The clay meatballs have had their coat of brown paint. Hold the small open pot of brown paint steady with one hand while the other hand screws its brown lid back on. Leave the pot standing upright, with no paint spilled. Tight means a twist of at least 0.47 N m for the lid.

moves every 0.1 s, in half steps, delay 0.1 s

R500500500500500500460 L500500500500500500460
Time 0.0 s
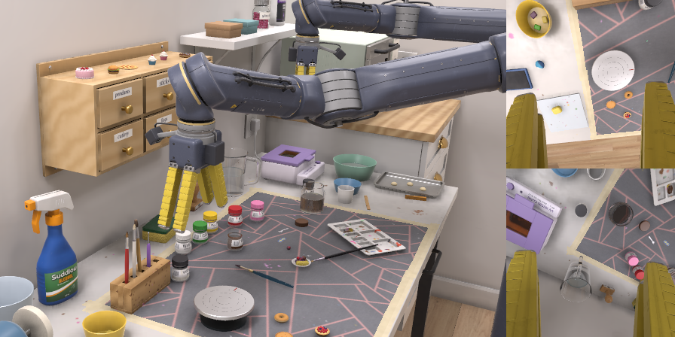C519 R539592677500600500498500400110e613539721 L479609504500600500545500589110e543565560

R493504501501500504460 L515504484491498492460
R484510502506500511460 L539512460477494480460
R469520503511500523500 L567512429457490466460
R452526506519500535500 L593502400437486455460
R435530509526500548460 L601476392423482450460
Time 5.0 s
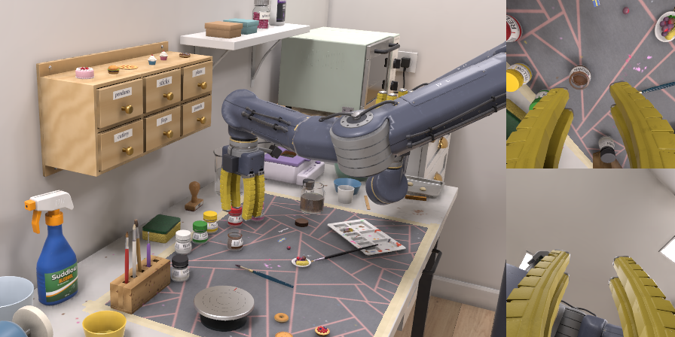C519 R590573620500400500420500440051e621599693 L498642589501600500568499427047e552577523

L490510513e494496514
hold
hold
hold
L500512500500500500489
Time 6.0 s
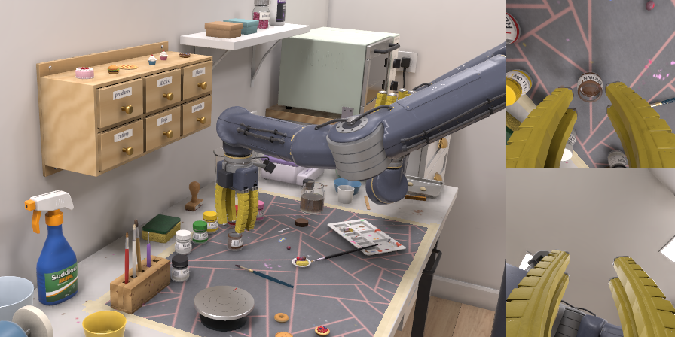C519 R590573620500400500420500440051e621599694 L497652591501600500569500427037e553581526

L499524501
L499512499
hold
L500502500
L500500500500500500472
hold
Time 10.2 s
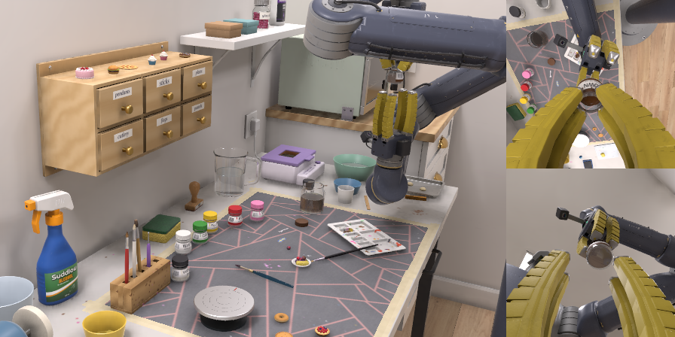C519 R590573620500400500420500440051e621599693 L588558619500600500588500452014e539530555

L506538503500498500500
L501534501
L501522501
R500500500500500500461 L500514500
hold
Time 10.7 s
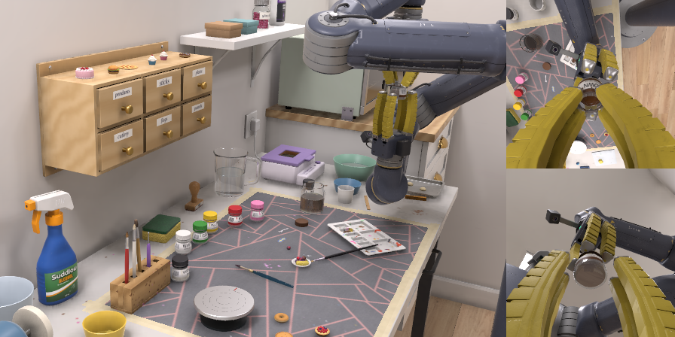C519 R590573620500400500420500440051e621599694 L590567620500600500588500453014e539537557

hold
hold
hold
hold
hold
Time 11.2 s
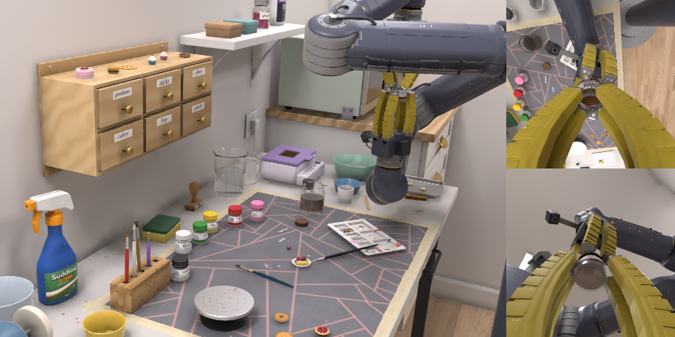C519 R590573620500400500420500440030e621599694 L590568620500600500588500453014e539538557

hold
hold
hold
hold
L500502500500500500530
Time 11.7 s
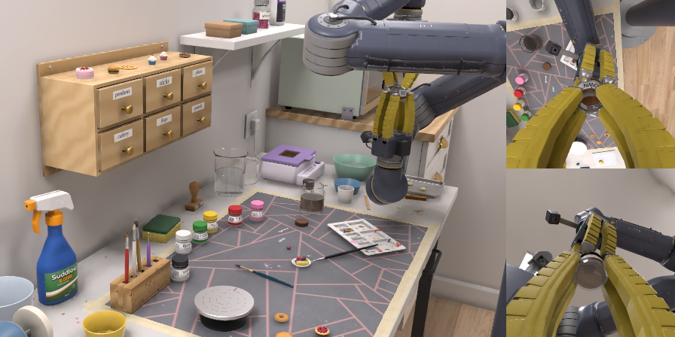C519 R590573620500400500420500440026e621599693 L590568620500600500588500453013e539538557

hold
hold
hold
hold
hold
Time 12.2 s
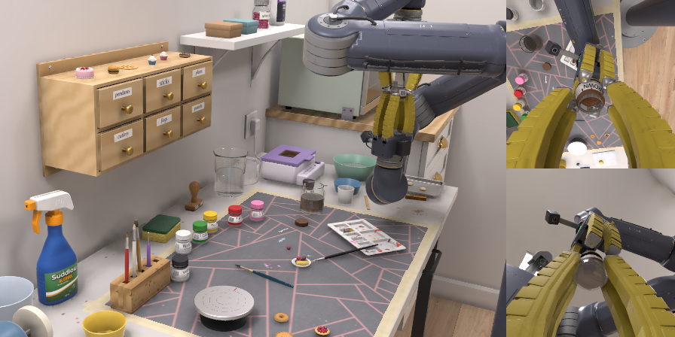C519 R590573620500400500420500440026e621599693 L590568620500600500588500453043e539538557

L500496500500500500503
L500488500
L499476501
L497462503
L484456504
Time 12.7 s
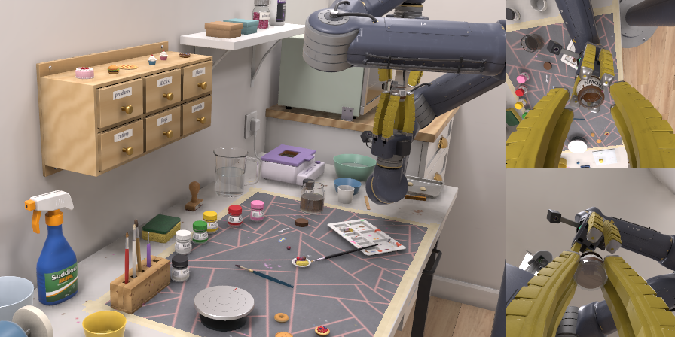C519 R590573620500400500420500440026e621599693 L590565620500600500588500453047e539536557

L465460507500502500500
L438478512
L415502518500504500500
L405532519500504500500
L410564518500504500500
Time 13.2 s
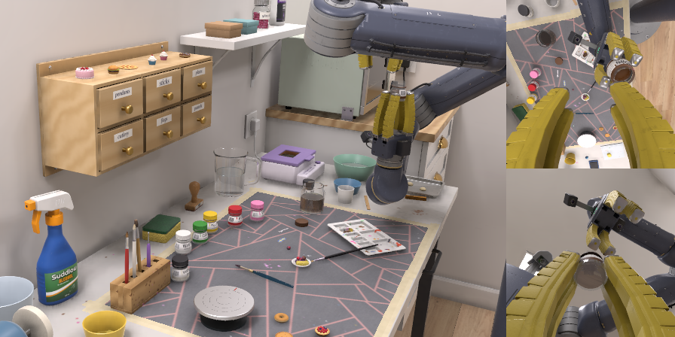C519 R590573620500400500420500440026e621599694 L575559623500600500587500451047e539528551

L425588516
L442602513501504501500
L456610510
L460614509500504503500
L462616507
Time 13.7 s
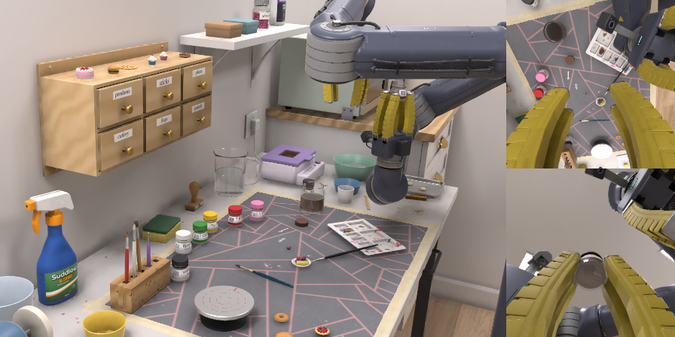C519 R590573620500400500420500440026e621599694 L557587627501600499585499448047e540544544

L463614509501504501500
L462616507e513578493
L460620509501504501500
L462622510501504501500
L463618509501504501500
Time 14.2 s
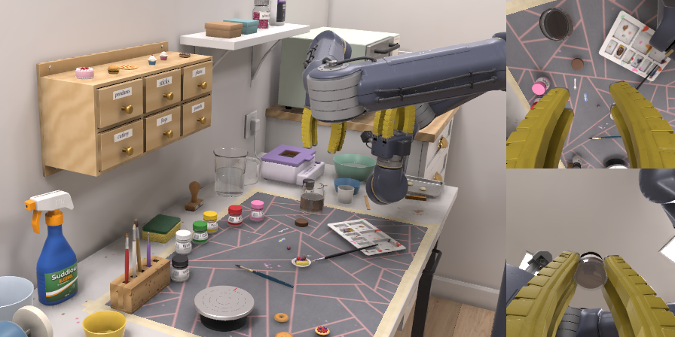C519 R590573620500400500420500440026e621599694 L548614628501600499584499445047e542559543

L466614509501504501500
L470610507
L480600506503502503500
L489588503503502503500
L496568501501502501500
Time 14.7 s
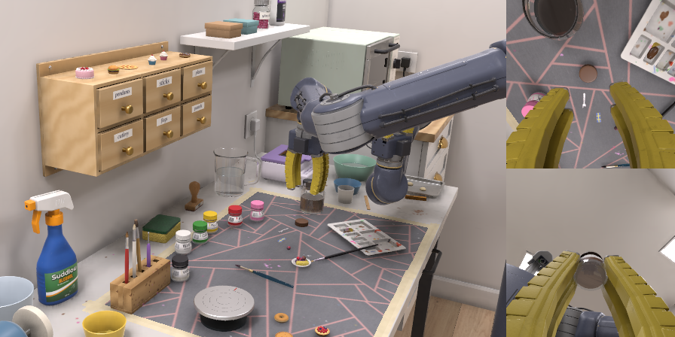C519 R590573620500400500420500440026e621599693 L540642630501600500582499443047e547574545

L499544501
L501522501
hold
hold
L500500500
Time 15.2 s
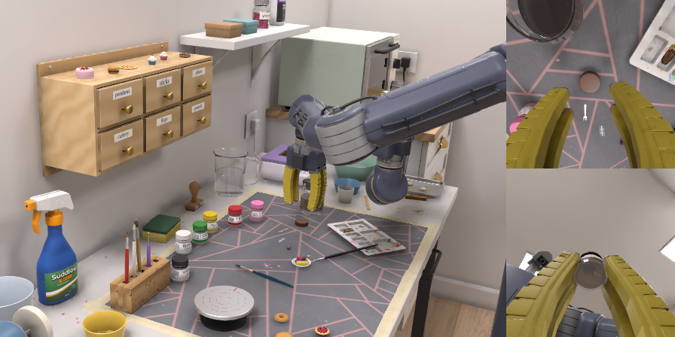C519 R590573620500400500420500440026e621599693 L540650630500600500582500443047e549580545

hold
L500506500500500500490
L500516500
L500532503
L500548503
L500552503
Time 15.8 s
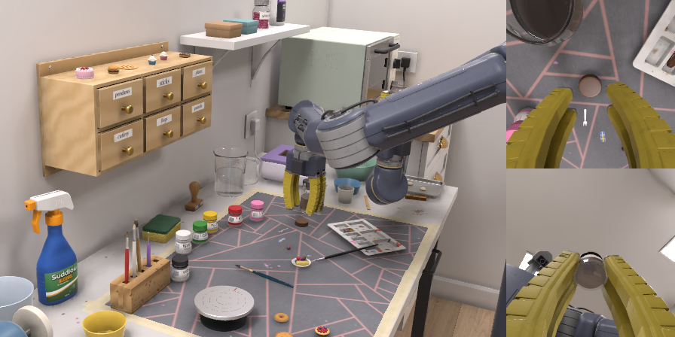C519 R590573620500400500420500440026e621599694 L540655631501600500582500443038e550582546

L501546501
L499532501
L501520501
L500508500
hold
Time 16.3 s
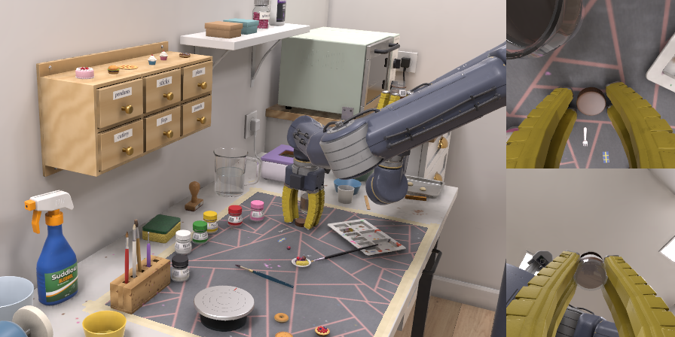C519 R590573620500400500420500440026e621599693 L540664631500600500582500443038e553588547

R500500500
L500504500500500500490
L500504500500500500490
L500504500500500500490
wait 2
L503504500500500500480
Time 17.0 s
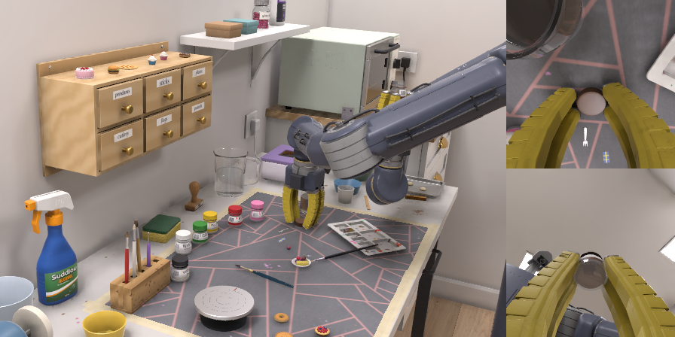C519 R590573620500400500420500440026e621599693 L540664631500600500582500443030e553588547

hold
hold
hold
hold
hold
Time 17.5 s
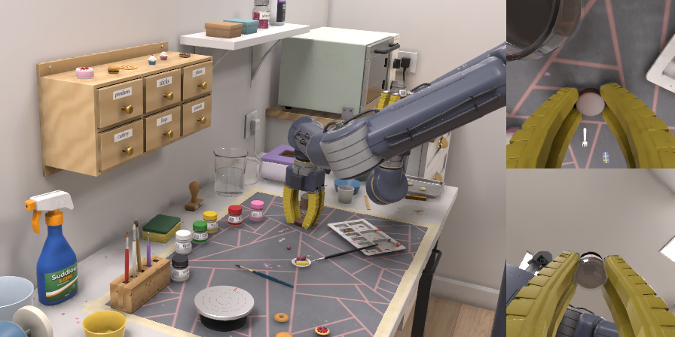C519 R590573620500400500420500440026e621599693 L540664631500600500582500443023e553588547

hold
hold
L500504500
hold
hold
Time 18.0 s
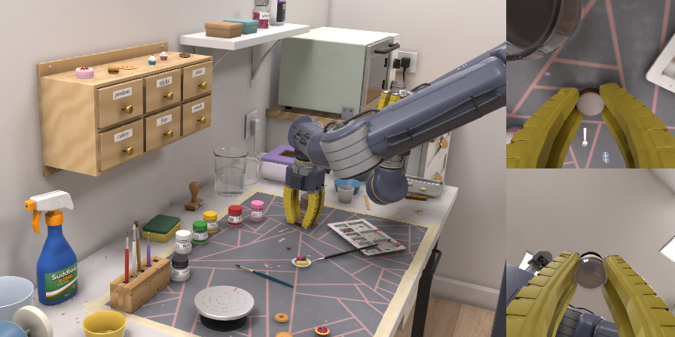C519 R590573620500400500420500440026e621599693 L540664631500600500582500443022e553588547

L500492500
L500478500
L500450500
L500428500
L500412500
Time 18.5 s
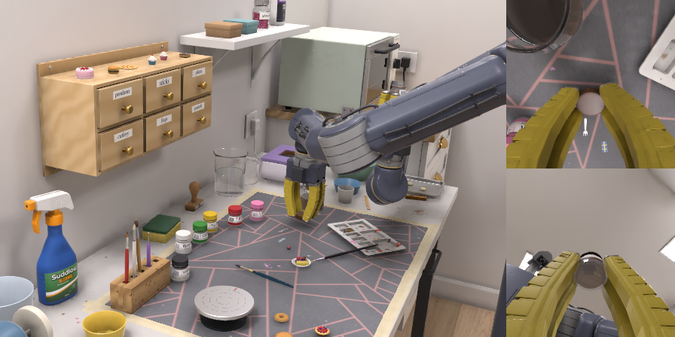C519 R590573620500400500420500440026e621599693 L540657631500600500582500443021e551585547

L504406499499498499500
L511398497499496499500
L520392494
L530386493499496499500
L535382493
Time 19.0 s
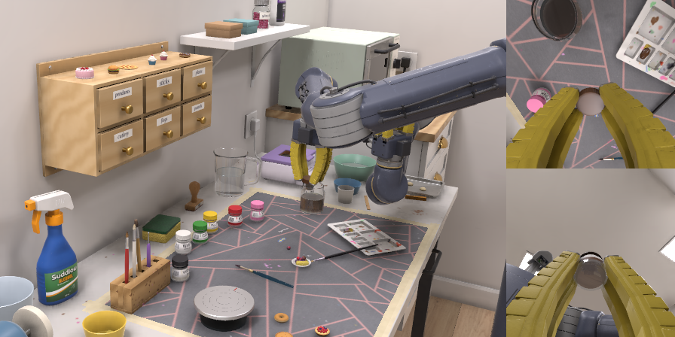C519 R590573620500400500420500440026e621599693 L543630630500600500583501444021e546571544

L540380491499496499500
L541382490499496499500
L540384491499496499500
L540384491
L540384491500496497500
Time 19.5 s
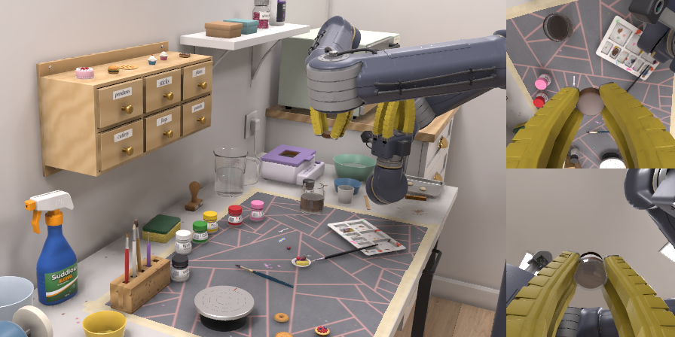C519 R590573620500400500420500440026e621599693 L554596627499600500585501447021e541551543

L541382493
L542382491499496499500
L547386490
L559396488499496499500
L573410485
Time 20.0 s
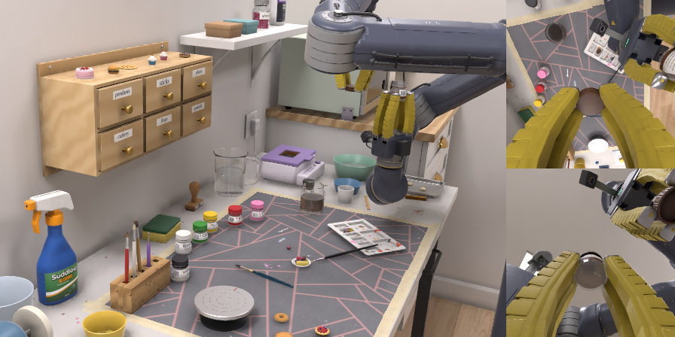C519 R590573620500400500420500440026e621599693 L565569625499600500586501450021e539535546

L586436481499496499500
L590460479
L579486482
L561504487500498497500
L540518491
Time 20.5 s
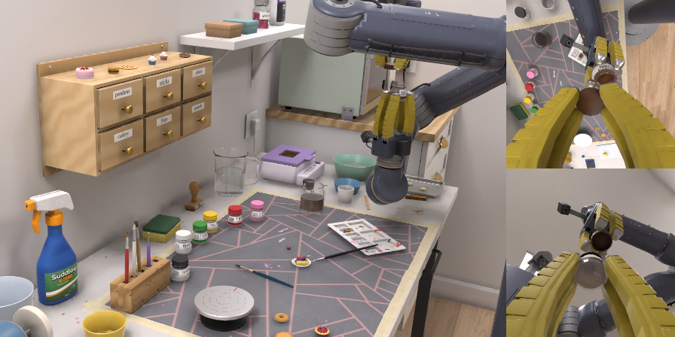C519 R590573620500400500420500440026e621599693 L587557620499600500588501452021e539529555

L521524496
L510522499
L503514500
L501506501
hold
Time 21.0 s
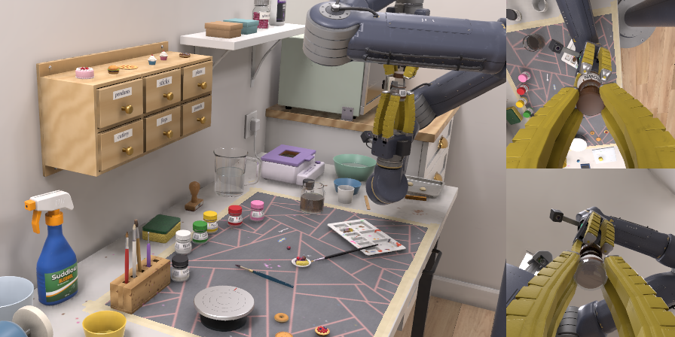C519 R590573620500400500420500440026e621599693 L590562620500600500588500453021e539533557

hold
hold
L500508500
L500514500
L500516500
L499512501500502500500
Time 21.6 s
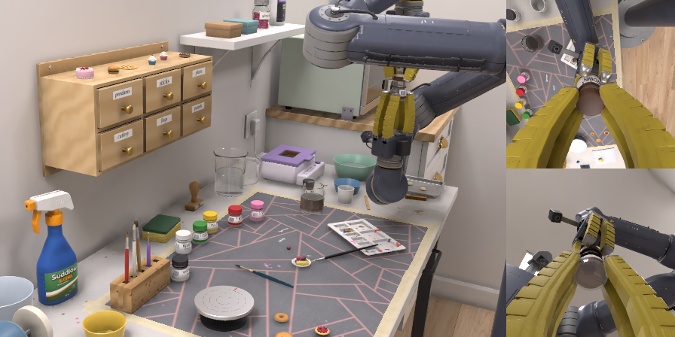C519 R590573620500400500420500440026e621599693 L590564620500600500588500453021e539535557

L499510501500512500500
L497506500501522501500
L499504499501532501500
L500504497500538500500
L501502499500546500500
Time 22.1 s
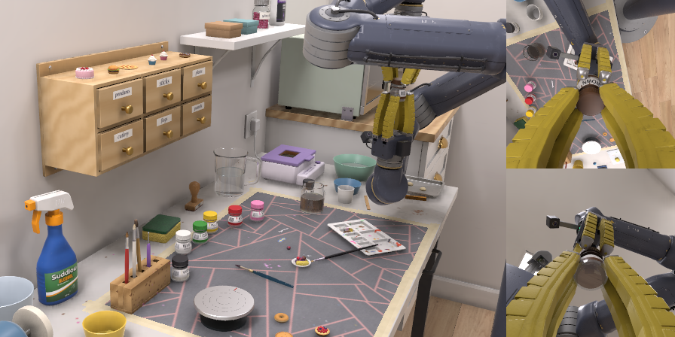C519 R590573620500400499420501440025e621599694 L590565620500600500578500438021e539534556

L503502500500552500500
L501502501500562500500
L500502503500570500500
L500502500500580500500e500482492
L499502499500590500500
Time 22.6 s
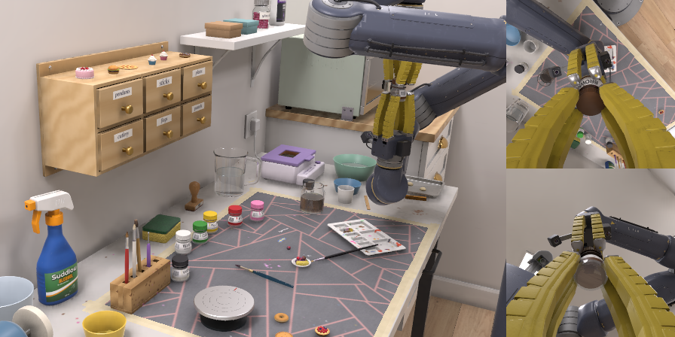C519 R590573620500400500420500440025e621599693 L590565620500600500534500406021e539529554

L499502499500598500500
L500502500500604500500
L500502500500606500500
L500502500499606499500
L500500500499606499500
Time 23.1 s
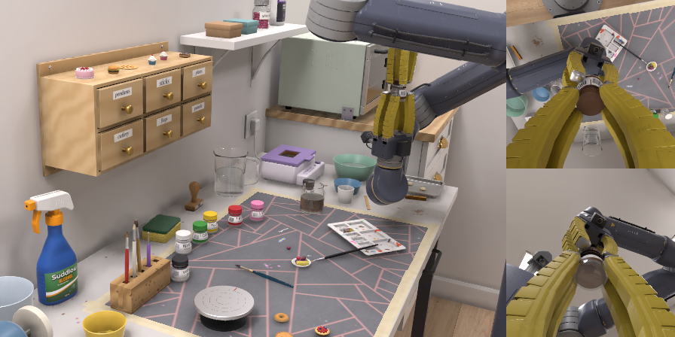C519 R590573620499400500420501440025e621599693 L590566620499600500445500417021e540521551

L500500500500606500500
L500500500501608499500
L500502500501606499500
L500502500500606500500
L500500500500606500500
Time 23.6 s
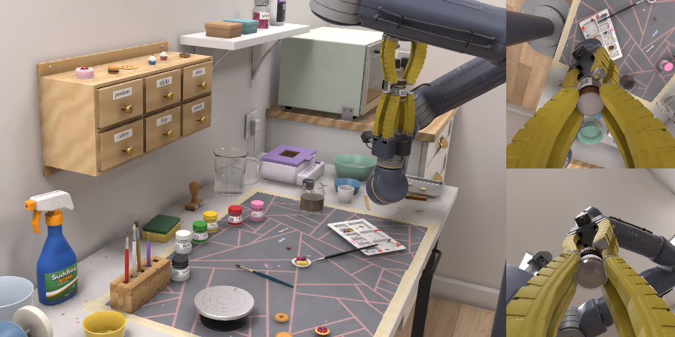C519 R590573620499400500420501440025e621599693 L590566620500600500400500499021e541513549

L500500500500606500500
L500500500500606500500
L500500500499608499500
L500500500499608499500
L500500500500606500500
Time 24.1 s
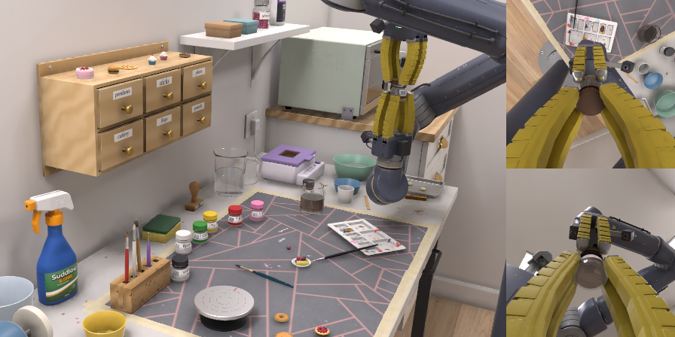C519 R590573620500400500420500440025e621599693 L590566620500600500452500588021e543506547

L501500499500606500500
L500500500500606500500
L500500500500604500500
L500500500500596500500
L500500500500588500500
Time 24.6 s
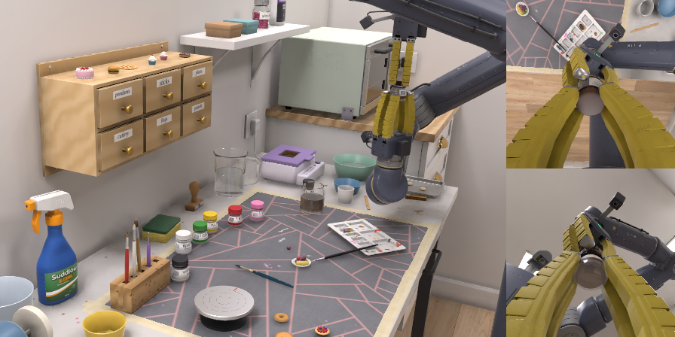C519 R590573620500400500419500442025e621599693 L590566620500600500534500594021e544502547

L500500500499576501500
L500500500499562501500
L501500499500544500500
L501500499
L501500499500518500500
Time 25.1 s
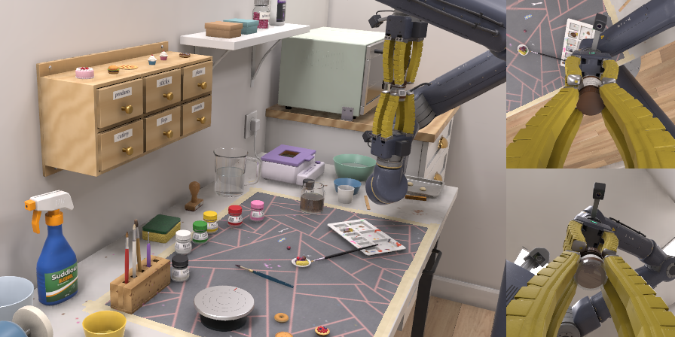C519 R590573620500400500416500446025e621599693 L590566620500600500572500569021e545499546

hold
hold
R500500500499486501529
hold
R500500500500486500500
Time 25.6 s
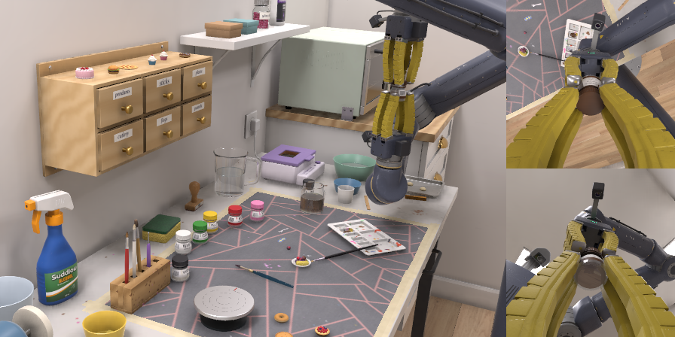C519 R590573620500400500416500445025e621599693 L590566620500600500573500569021e545499546

hold
hold
hold
hold
hold
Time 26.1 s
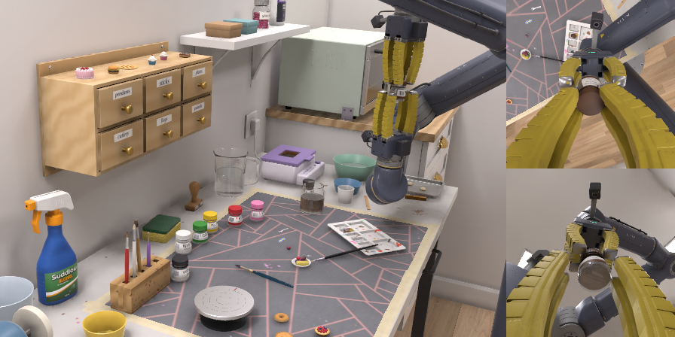C519 R590573620500400500419500441051e621599693 L590566620500600500577500564022e545499547

L499498501
L500492500500498500500
L499484499
L496468499500498500500
L491456497500496500500
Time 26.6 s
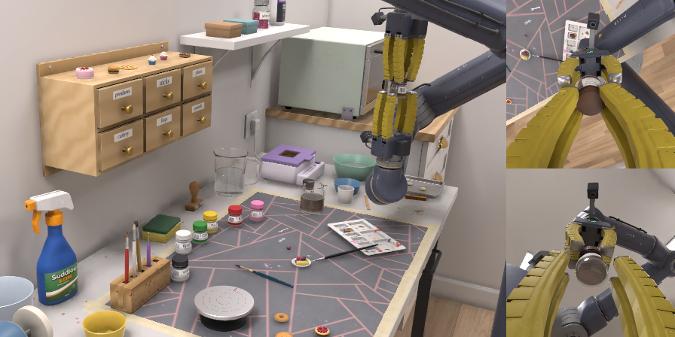C519 R590573620500400500420500440051e621599693 L590563619500600500576500565022e546498546

L474458492500492500500
L452470486500488500500
R500500500 L428492479500484500500
L408516474500478500500
L401544470499476501500
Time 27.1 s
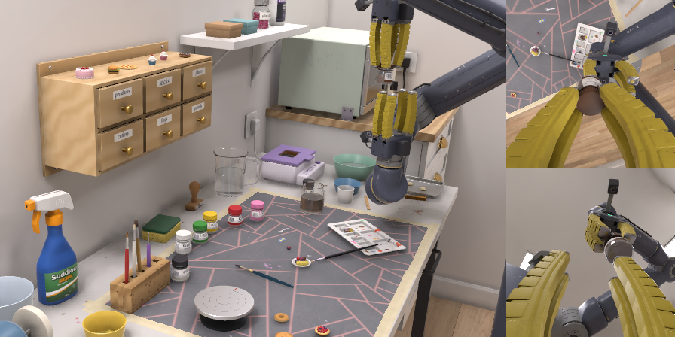C519 R590573620500400500420500440051e621599693 L575557615501600500567499574022e548497533

L402564471500474503500
L411576474500474503500
L418582475500476503500
L421584478500476503500
L425584479500476503500
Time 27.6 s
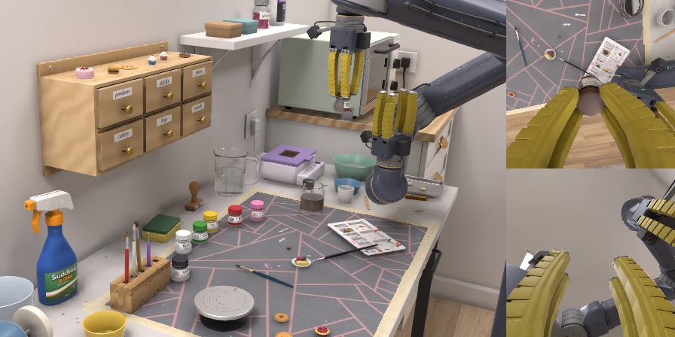C519 R590573620500400500420500440051e621599693 L554574609501600500551500586022e547507524

L423588478500476503500
L421590478501476501500
L422590477501476501500
L422588477500476503500
L423588478500476503500
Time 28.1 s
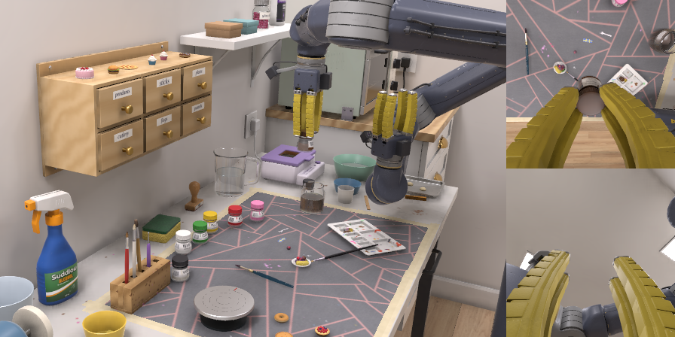C519 R590573620500400500420500440051e621599693 L532600602501600500529500596022e545524518

L422590479500476503500
L422588479500476503500
L422586479501476501500
L423586478501476501500
L425588479500476503500
